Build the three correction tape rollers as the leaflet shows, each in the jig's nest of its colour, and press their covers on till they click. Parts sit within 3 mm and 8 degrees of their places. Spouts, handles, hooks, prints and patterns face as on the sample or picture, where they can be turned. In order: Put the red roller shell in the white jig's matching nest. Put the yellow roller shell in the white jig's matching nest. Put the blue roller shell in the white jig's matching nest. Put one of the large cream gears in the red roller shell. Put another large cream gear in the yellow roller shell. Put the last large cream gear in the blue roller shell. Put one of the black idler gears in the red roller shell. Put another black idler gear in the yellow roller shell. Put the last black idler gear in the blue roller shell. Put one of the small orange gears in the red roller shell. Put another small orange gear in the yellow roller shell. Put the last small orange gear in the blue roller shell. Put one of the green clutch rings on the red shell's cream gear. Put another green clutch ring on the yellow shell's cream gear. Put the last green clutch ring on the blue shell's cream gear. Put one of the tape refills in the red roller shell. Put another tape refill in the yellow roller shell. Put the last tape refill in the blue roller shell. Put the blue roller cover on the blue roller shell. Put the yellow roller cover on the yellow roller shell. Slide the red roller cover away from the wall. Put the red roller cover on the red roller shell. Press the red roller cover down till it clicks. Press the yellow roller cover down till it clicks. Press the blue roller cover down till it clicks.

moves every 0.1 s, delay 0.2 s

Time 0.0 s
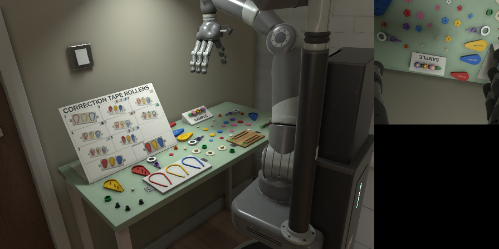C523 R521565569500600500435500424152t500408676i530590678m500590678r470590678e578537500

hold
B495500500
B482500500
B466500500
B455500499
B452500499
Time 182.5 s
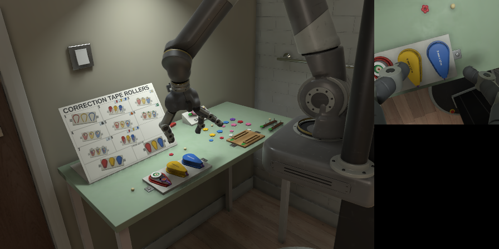C523 R494605489501598519593492536080t500447676i530622660m500551678r470625657e562470455

R520501551502516500500
R512501554502517500500
R502500555502517501500
R493500554503515501500
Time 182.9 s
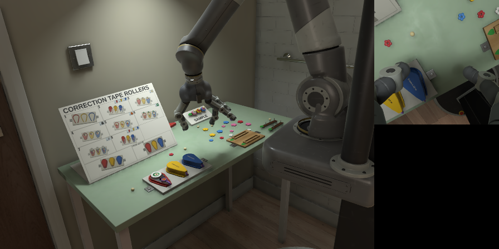C523 R504605511505598520599493511080t500448676i530624657m500551678r470625657e562471462

R487500552502512500500
R481500550502508500500
R476500549502504500500
R473501548501501500500
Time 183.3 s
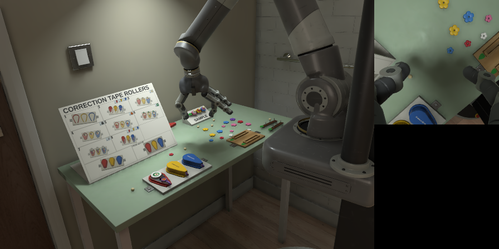C523 R501605535509597521599493490080t500448676i530625657m500551678r470625657e554478474

R471503548e480527532
R471508547
R472516544
R475525539
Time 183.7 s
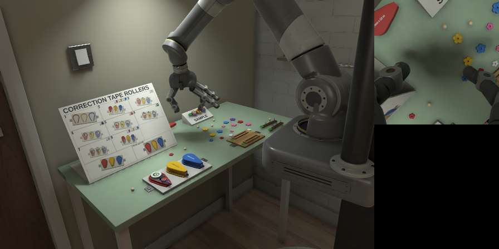C523 R490606557510597521599492488080t500448676i530625657m500551678r470625657e544490488

R480534530
R486537521
R493532510
R497522503
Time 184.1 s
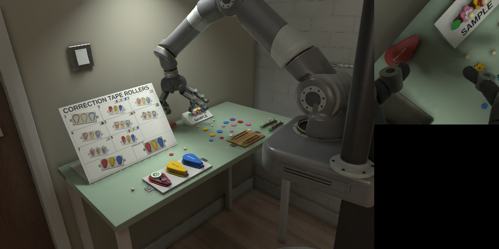C523 R480619572510597521599492488080t500448676i530625657m500551678r470625657e535506499

R499510500
hold
hold
R500505499
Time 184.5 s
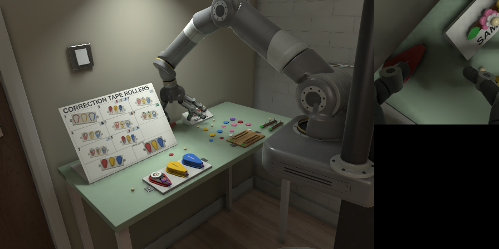C523 R479627574510597521599493488080t500448676i530625657m500551678r470625657e533509500

R500509500
R500510500e501505505
R501507500
R503504498
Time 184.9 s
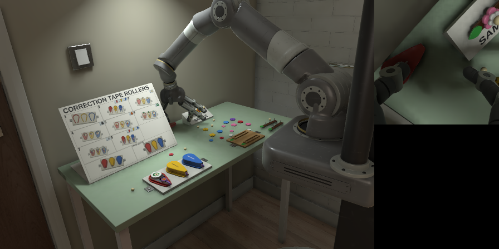C523 R479629574509597522599493488080t500448676i530625657m500551678r470625657e533510501

R505504496
R508504492
R513504488
R517504485
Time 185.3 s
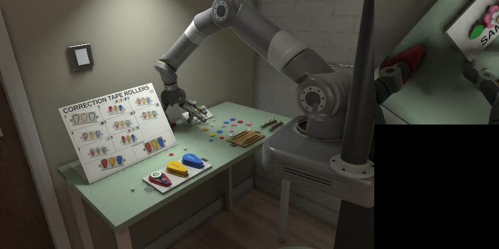C523 R480630573508597522599495488081t500446676i530625657m500551678r470625657e535508501

R520503483
R521503482
R521499481
R522499480
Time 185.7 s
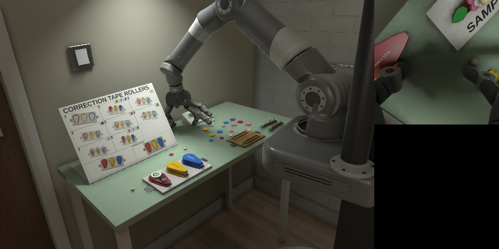C523 R486631568508597522599494488081t500447676i530625657m500551678r470625657e537504498

R522499480
R521500481
R519500484e510488494
R516500486
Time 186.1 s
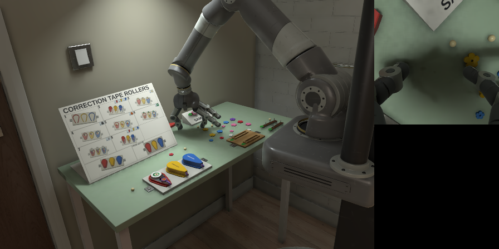C523 R496630558509597522599494488080t500447676i530625657m500551678r470625657e542494492

R513500489
R509500492
R505499495
R503496498
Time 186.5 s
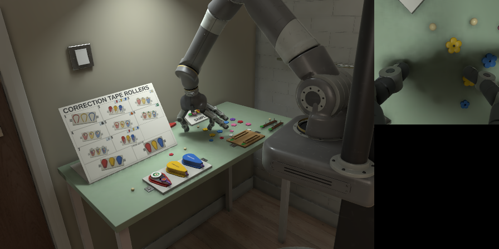C523 R503630552509597522599493488080t500447676i530625657m500551678r470625657e545491489

R501492499
R500488500
R500487500
R500491500
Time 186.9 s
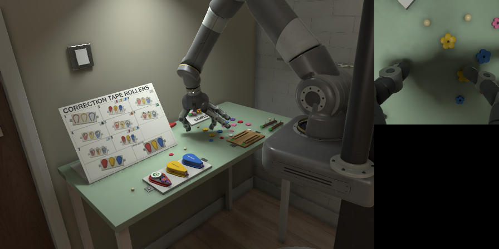C523 R504628551509597522599493488080t500447676i530625657m500551678r470625657e546489488

hold
hold
hold
R500489500500497500500t500504500m500496500
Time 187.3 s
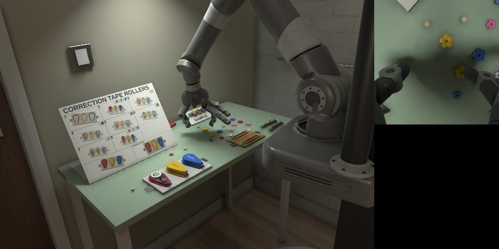C523 R504625551509597522599493488080t500447676i530625657m500551678r470625657e547488487

R500477500499493500500t500511491m500488488
R501466499499486501500t500512488
R502459499498478502500t500512485m500491488
R503452498497473501500t500504493m500496493
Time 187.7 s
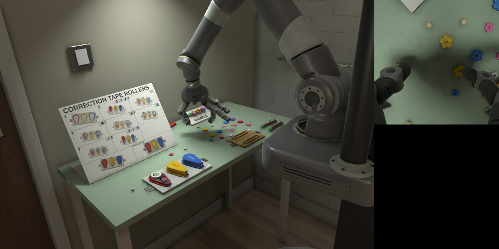C523 R504618551507597522600493496065t500454672i530625657m500542672r470625657e552483484

R504449497497470501500t500501497m500497495
R504448496497469501500t500499499e535483485
R506448493496469500500t500500498
R511453486496469500500t500501499
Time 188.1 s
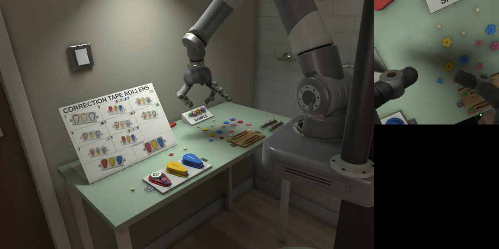C523 R505597550496598520593496538050t500462662i530625657m500535662r470625657e567475477

R514460477496469500500t500500504i500498502m500497499r500498502
R513475474496468499500t500500501i500500501m500501500r500501500
R507491478496468499500t500500499m500501500
R489500499496468498500t500501497
